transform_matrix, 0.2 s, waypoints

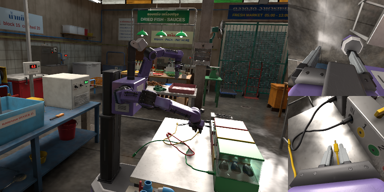R 595 -111 820, 20 64 -74, 95 -31 0, 23. L 364 460 1112, 0 0 -100, 0 -100 0, 94. Base. Camera 539 -1496 1357, -24 95 -22, 97 25 5
right matrix: 0.230 0.952 0.204 0.595 0.705 -0.307 0.640 -0.111 0.671 -0.003 -0.741 0.820; gripper: 0.023
left matrix: 1.000 0.001 0.000 0.364 0.001 -1.000 0.000 0.460 0.000 0.000 -1.000 1.112; gripper: 0.094
base: 0.000 0.000 0.000

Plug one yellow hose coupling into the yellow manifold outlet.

right matrix: 0.229 0.952 0.204 0.595 0.711 -0.306 0.633 -0.110 0.665 0.000 -0.747 0.819
